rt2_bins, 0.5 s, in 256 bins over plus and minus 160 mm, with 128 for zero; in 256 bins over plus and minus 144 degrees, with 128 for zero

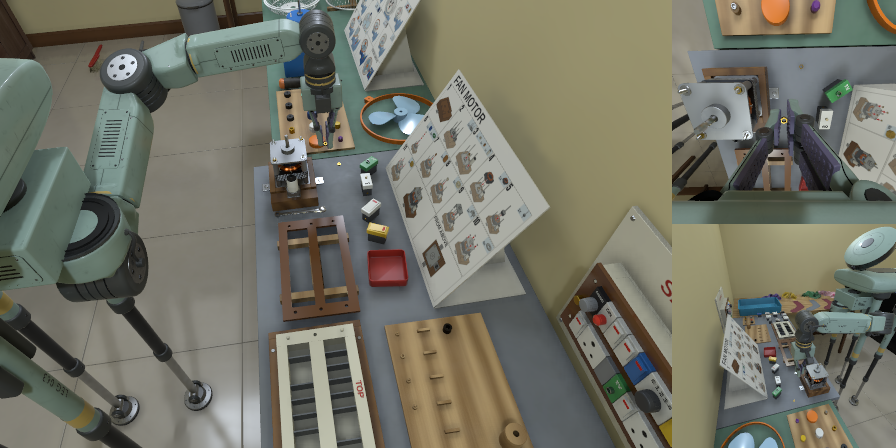R 634 345 136, 1 1 -100, 100 -2 1, 7. Base. Camera 571 -477 770, 6 66 -75, 99 -14 -4

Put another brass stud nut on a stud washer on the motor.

0 85 107 144 128 128 148 245 128 128 128
